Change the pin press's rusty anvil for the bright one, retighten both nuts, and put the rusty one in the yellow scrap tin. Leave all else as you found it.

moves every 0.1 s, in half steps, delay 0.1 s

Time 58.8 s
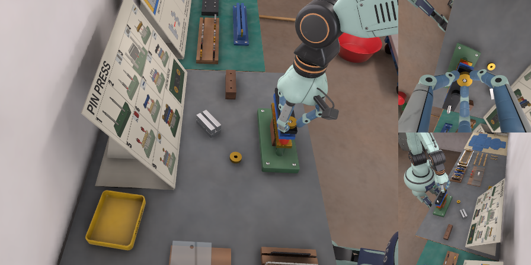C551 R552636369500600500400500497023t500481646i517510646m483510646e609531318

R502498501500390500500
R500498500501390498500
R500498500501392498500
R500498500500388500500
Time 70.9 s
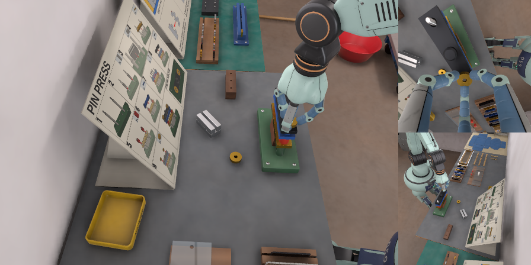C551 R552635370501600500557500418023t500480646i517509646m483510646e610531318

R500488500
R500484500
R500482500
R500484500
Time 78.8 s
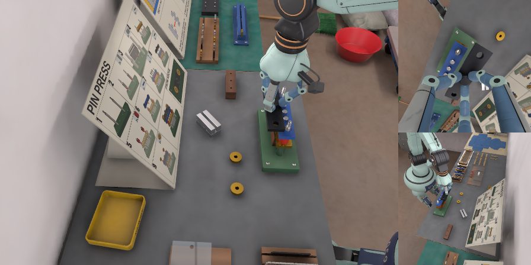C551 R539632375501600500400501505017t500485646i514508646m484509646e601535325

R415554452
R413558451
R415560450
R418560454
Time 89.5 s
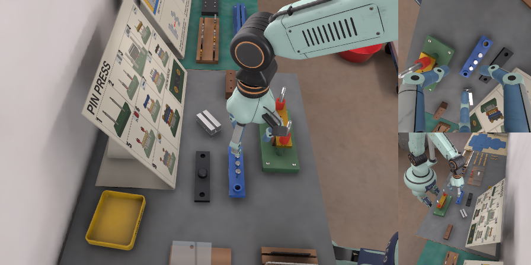C551 R532638367505600500400505503066t500459646i535520646m465521647e596537325

R569426562501502503500
R570432565501502503500
R561452555
R549476544502502501500
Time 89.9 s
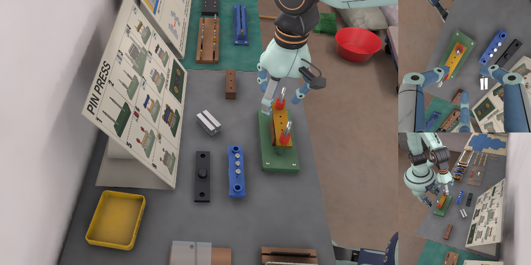C551 R547623380502600500400502504066t500459646i535520646m465521647e605533323

R529514527502502501500
R514550512
R503582506500500500500
R501604503
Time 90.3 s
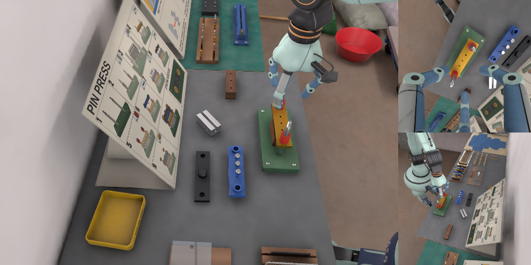C551 R551633384501600500400501505066t500459646i535520646m465521647e604534325

R500600500
R500586500
R500560500
R501538498501500503500t500506500i495497500m505496500
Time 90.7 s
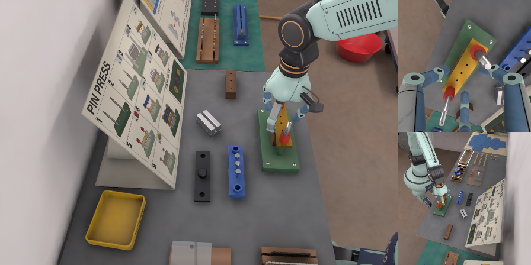C551 R551651384501600500400501505066t500459646i535520646m465521647e598538331

R501518498t500512500i490494500m510493500
R500506500t500512500i490494500m510494500
Rt500512500i490494500m511494500
Rt500499500i490494500m499500500
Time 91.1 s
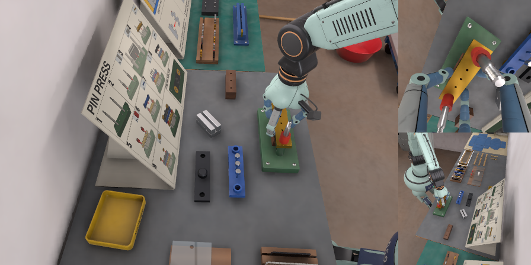C551 R551654384500600500400500505046t500468647i527516647m474516647e597538332

Ri489493500
Rt500507498i497496498m506495498
Rt500514496i492493495m514491495
Rt500519494i487490491m520488492
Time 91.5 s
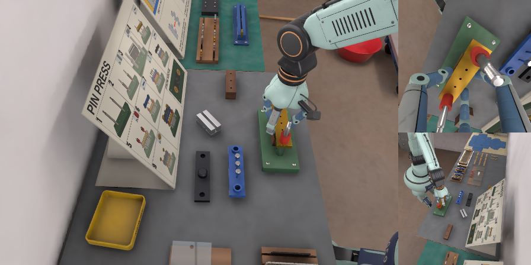C551 R551654384500600500400500505041t500468647i521515647m477515646e597538332

Rt500519493i484488491m516488492
Ri488488493m510488495
Ri493488496m506488496
Ri495488496
Ri496487496m505487496
hold
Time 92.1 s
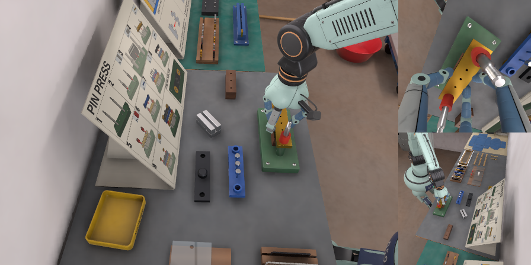C551 R551654384500600500400500505034t500468647i515515644m484514645e597538332

R500498500501500498500
R498496499499500493500t500519493i496486496m505486495
R498492499499500488500
R500478500
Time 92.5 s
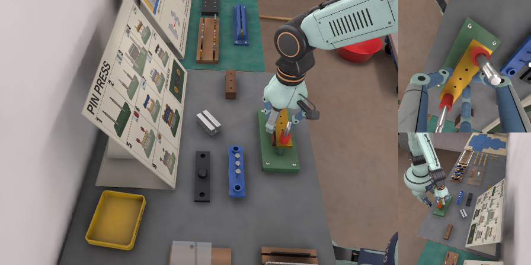C551 R551653384505600500400505505034t500468647i515514644m483514645e596539332

R500464500i497486496m503486496
R502450501
R500440500
R500438500t500520493i498486496m502486496
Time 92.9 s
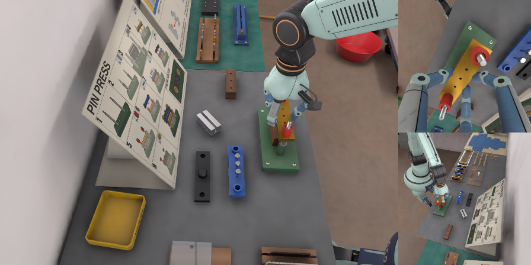C551 R551644384506600500400506505034t500468647i516514644m483514645e599537329

R500440500
R500438500i499486497m501486497
R500438500
R498448504
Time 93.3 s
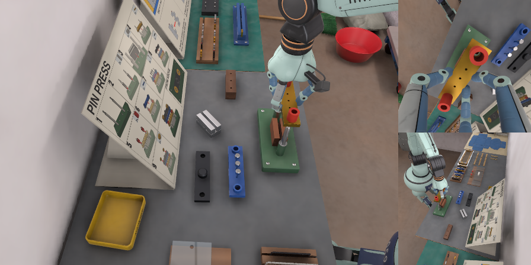C551 R551631384506600500400506505034t500467647i516513645m483513645e603534326

R494462511m500485497
R486484526
R475504543
R464520563
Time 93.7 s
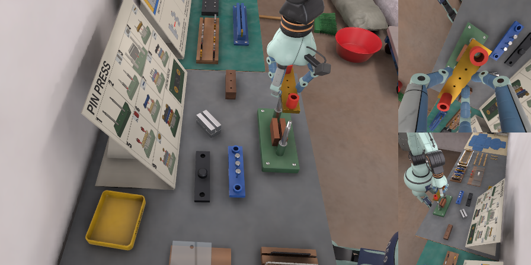C551 R548627389506600500400506505034t500467648i515513645m482512645e600536329

R457530577
R452538585
R452540585
R451542587
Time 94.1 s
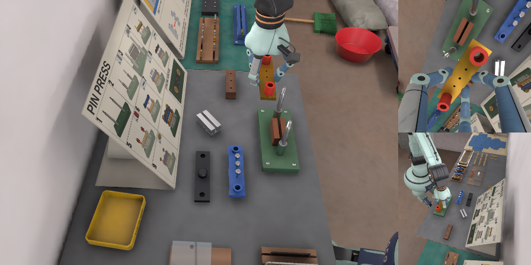C551 R537635407506600499400506505034t500467648i515513645m482512645e589547344

R452544585
R452546585
R454548582
R460548570
